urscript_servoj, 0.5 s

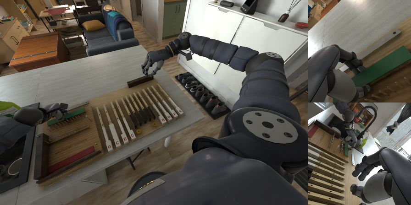R joints 74 72 -76 91 144 -60 -74, 519 -281 1132, 12 42 -90, 24 87 43, 13, tips 15 33 125, 24 61 125, 7 61 125, -10 41 66, -22 39 60. L joints 69 41 -85 87 41 -51 57, 656 189 956, 8 -2 -100, -99 8 -8, 25, tips 15 -27 125, 24 -67 126, 7 -67 126, -10 -43 56, -22 -41 51. Torso joints 795. Base. Camera 113 -42 1500, 51 -34 -79, -55 -83 0
servoj([1.2950, 1.2641, -1.3196, 1.5908, 2.5065, -1.0499, -1.2828]) # right
rq_move(221) # right
set_thumb([0.015, 0.033, 0.125]) # right
set_index([0.024, 0.061, 0.125]) # right
set_middle([0.007, 0.061, 0.125]) # right
set_ring([-0.010, 0.041, 0.066]) # right
set_little([-0.022, 0.039, 0.060]) # right
servoj([1.1988, 0.7119, -1.4878, 1.5142, 0.7081, -0.8964, 0.9928]) # left
rq_move(189) # left
set_thumb([0.015, -0.027, 0.125]) # left
set_index([0.024, -0.067, 0.126]) # left
set_middle([0.007, -0.067, 0.126]) # left
set_ring([-0.010, -0.043, 0.056]) # left
set_little([-0.022, -0.041, 0.051]) # left
set_torso([0.795])
set_base([0.000, 0.000, 0.0000])

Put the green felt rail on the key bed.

set_thumb([0.016, 0.034, 0.125]) # right
set_index([0.024, 0.060, 0.125]) # right
set_middle([0.007, 0.060, 0.125]) # right
set_ring([-0.010, 0.041, 0.065]) # right
set_little([-0.021, 0.039, 0.059]) # right
servoj([1.1905, 0.7124, -1.4854, 1.5133, 0.6953, -0.8863, 1.0006]) # left
rq_move(179) # left
set_thumb([0.015, -0.024, 0.124]) # left
set_index([0.024, -0.069, 0.125]) # left
set_middle([0.007, -0.069, 0.125]) # left
set_ring([-0.010, -0.042, 0.056]) # left
set_base([0.000, 0.000, -0.0001])
